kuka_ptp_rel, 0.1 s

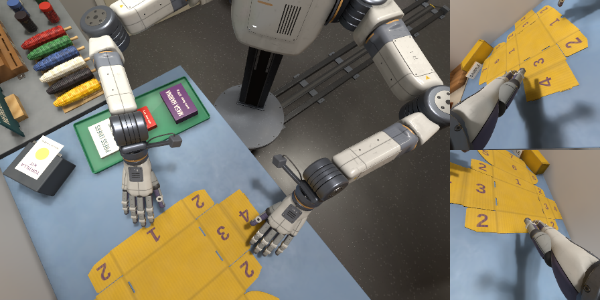R joints 78 43 -78 83 67 -64 27, 669 -220 846, -9 -2 -100, 96 25 -9, 30, tips 56 104 75, 27 143 97, 4 153 102, -18 145 98, -40 122 85. L joints 87 37 -92 85 72 -58 30, 656 144 847, -8 4 -100, -92 39 9, 30, tips 55 -104 75, 26 -143 97, 4 -154 102, -17 -145 97, -40 -122 85. Torso joints 588. Base. Camera 766 -9 1537, -36 -5 -93, -26 96 5

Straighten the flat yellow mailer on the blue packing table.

R: PTP_REL {A1 -0.57, A2 -0.12, A3 -0.08, A4 -0.36, A5 -0.32, A6 0.60, A7 -0.11}
R: GRIP(30.0)
L: PTP_REL {A1 -0.59, A2 -0.08, A3 -0.12, A4 -0.19, A5 -0.46, A6 0.52, A7 0.08}
L: GRIP(29.2)
